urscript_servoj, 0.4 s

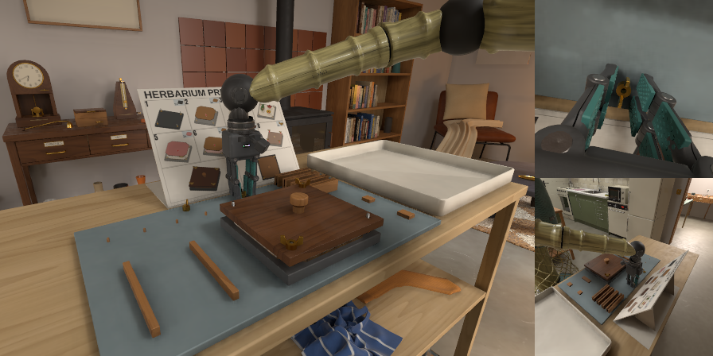R joints 99 44 63 74 102 72 -117, 889 -386 852, 0 -1 -100, 59 81 -1, 26. Torso joints 638. Base. Camera 539 235 1140, 39 -86 -34, -91 -42 1
servoj([1.7192, 0.7677, 1.0986, 1.2972, 1.7763, 1.2541, -2.0358])
rq_move(195)
set_torso([0.638])
set_base([0.000, 0.000, 0.0000])

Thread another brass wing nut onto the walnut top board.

servoj([1.7196, 0.7678, 1.0990, 1.2962, 1.7771, 1.2551, -2.0370])
rq_move(255)
set_base([0.000, 0.000, 0.0004])
